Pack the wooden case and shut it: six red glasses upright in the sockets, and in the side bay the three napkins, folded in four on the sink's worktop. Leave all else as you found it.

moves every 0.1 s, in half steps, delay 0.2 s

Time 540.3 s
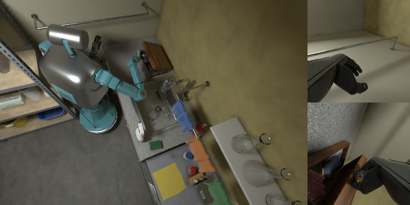C565 R529781492589530535463500593006t513535623i520556625m504557625e517781386 L422772513526511596496599490034t515478624i521429626m504429626e343812438

R484530493
R485530494499500498500
R485532494t499521492i500488495
R485532494
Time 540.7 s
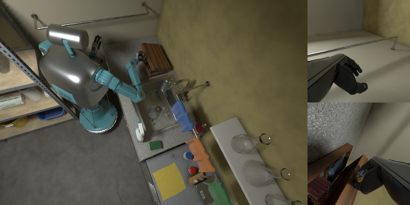C565 R527787490589528535463500593005t511536623i520554624m504557625e514784384 L422772513526511596496599490034t515478624i521429626m504429626e343812438

R488532495
R488530495
R491528496t500522492i500489496
R491526496
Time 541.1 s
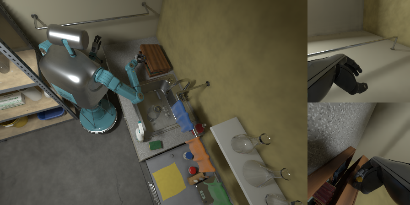C565 R525793490589527536463500593005t511536623i521554624m504557624e511787382 L422772513526511596496599490034t515478624i521429626m504429626e343812438

R494526497
R495522498t501522491i498491496
R496520497
R497518499
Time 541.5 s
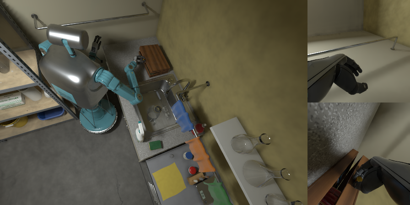C565 R524797489589527536463500593004t511536624i523553624m504557624e509789381 L422772513526511596496599490034t515478624i521429626m504429626e343812438

R499514498t502522491i498490495m500493498
R500510500
R500508500
R500506500
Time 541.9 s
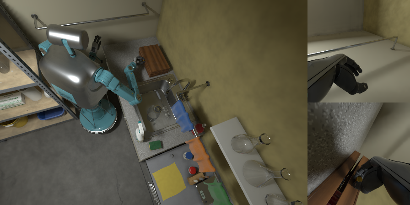C565 R523800489589527536463501593005t511536623i522554624m504557624e508790380 L422772513526511596496599490034t515478624i521429626m504429626e343812438

Rt504522491i499489495
hold
hold
R500504500
R500506500
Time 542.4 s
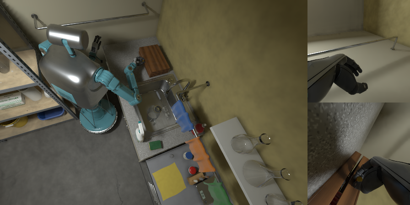C565 R523802489589527536462501593005t511536623i521554624m503557623e507790380 L422772513526511596496599490034t515478624i521429626m504429626e343812438

R501506502
R503506501t505523491m501494499
R503506501
R503508501
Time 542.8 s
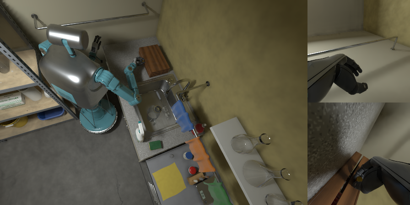C565 R523802489589527536462501593005t511536623i522554624m503557623e507791380 L421772513526511596496599490034t515478624i521429626m504429626e343812438

hold
R503506501
hold
R503504501t506523490m501495500
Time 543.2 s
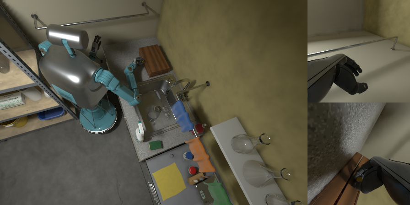C565 R523803489589527536462501593005t512536624i522554624m503557623e507791380 L421772513526511596496599490034t515478624i521429626m504429626e343812438

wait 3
R503502501
hold
R503504501
R503506501t505518493i499491496m501497500
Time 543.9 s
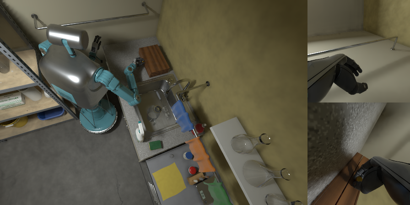C565 R523804489589526536462501593005t513535623i522554624m503557623e506791379 L421772513526511596496599490034t515478624i521429626m504429626e343812438

Rt502506498i500497499m500499500
Rt500499500i500501500m500501500
Rt500499500i500502500
Rt500498500i500502500m500502501
